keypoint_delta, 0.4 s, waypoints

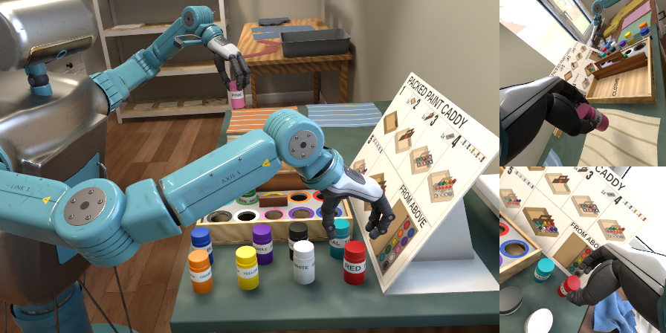R 140 414 611, -3 99 13, 99 1 12, 51, tips 15 14 124, 21 80 125, 4 80 126. L -62 306 1177, 18 98 -11, -67 20 71, 29, tips 16 -23 124, 22 -68 125, 4 -68 125. Base. Camera 518, -3 42 90, 100 7 0

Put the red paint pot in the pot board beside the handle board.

R504505500507501501498499499t500500500i500500500m500500500 L500500500510496489489502511t501483496i499511497m500506498
